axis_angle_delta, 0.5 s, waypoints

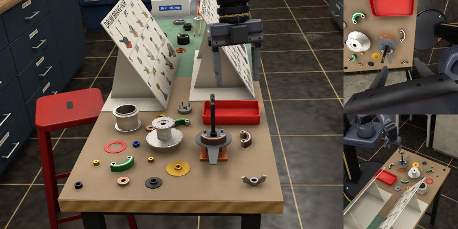R 381 -259 187, 3 25 -97, -100 8 -1, 73. Camera 682 545 573, -16 -86 -48, -97 22 -7

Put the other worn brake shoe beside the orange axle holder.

position: 1.7 0.6 0.0; rotation: 0.00 0.01 1.00 55.7
